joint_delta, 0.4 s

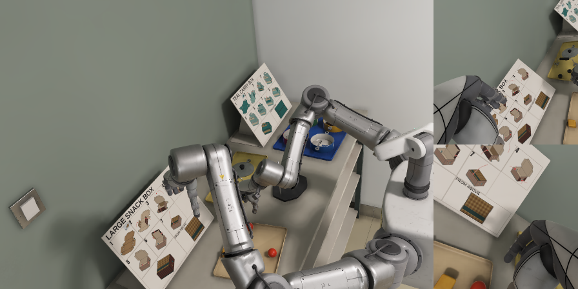R joints 110 38 -97 117 68 -76 114, 612 33 919, -1 0 -100, 99 -12 0, 31, tips 13 18 134, 16 83 135, 7 47 80, -10 44 72. L joints 95 76 -37 90 102 -99 14, 603 351 1251, 0 -1 -100, -87 50 0, 104, tips 9 10 133, 25 -112 135, 6 -113 135, -11 -113 131. Torso joints 559. Base. Camera 36 987 1995, 47 -68 -56, -87 -47 -15

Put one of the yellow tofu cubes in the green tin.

R474415487469445526512499t500500500i500500500m500500499r500500500 L499500500503500501502500 T501 B500500500
